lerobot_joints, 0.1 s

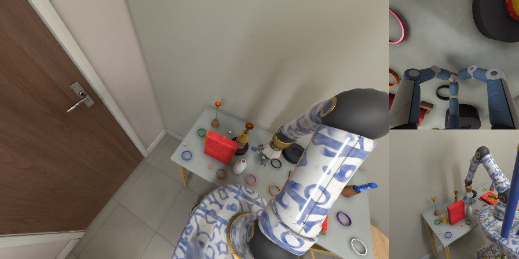R joints -2 37 -2 121 2 22 -1, 448 3 27, 0 0 -100, 100 -1 0, 16, tips 0 -16 132, 14 8 132, -14 8 132. Torso joints 535. Base. Camera 3 185 767, 49 27 -83, 48 -88 0
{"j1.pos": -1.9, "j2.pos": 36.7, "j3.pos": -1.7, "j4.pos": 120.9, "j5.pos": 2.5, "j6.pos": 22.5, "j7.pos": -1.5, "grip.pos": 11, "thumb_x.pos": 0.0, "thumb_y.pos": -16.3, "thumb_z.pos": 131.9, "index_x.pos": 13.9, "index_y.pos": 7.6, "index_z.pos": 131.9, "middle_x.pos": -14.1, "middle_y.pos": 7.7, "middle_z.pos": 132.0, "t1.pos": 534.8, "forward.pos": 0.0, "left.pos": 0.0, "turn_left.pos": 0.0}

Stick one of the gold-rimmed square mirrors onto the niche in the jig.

{"j1.pos": 1.4, "j2.pos": 29.7, "j3.pos": -1.8, "j4.pos": 124.2, "j5.pos": 1.8, "j6.pos": 26.2, "j7.pos": -4.3, "grip.pos": 1, "thumb_x.pos": 0.0, "thumb_y.pos": -15.0, "thumb_z.pos": 131.5, "index_x.pos": 10.4, "index_y.pos": 6.0, "index_z.pos": 130.1, "middle_x.pos": -10.6, "middle_y.pos": 6.2, "middle_z.pos": 130.2, "t1.pos": 534.8, "forward.pos": -0.1, "left.pos": -0.1, "turn_left.pos": 0.0}
